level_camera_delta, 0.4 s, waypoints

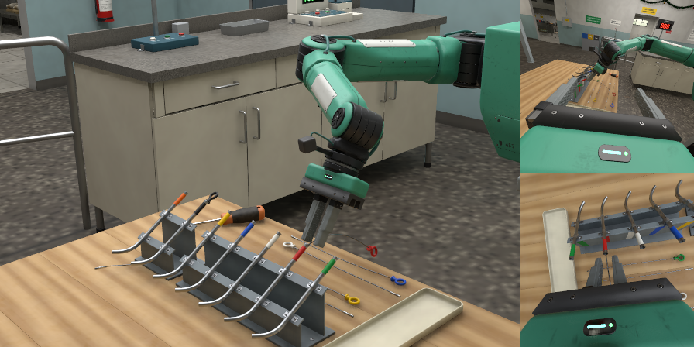R 83 541 1135, -38 86 -35, -68 0 74, 18. L 401 368 969, -75 7 66, 66 3 75, 110. Camera 1492, -1 35 94, 100 2 0

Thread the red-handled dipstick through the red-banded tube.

R509502509495500505500 L500500500
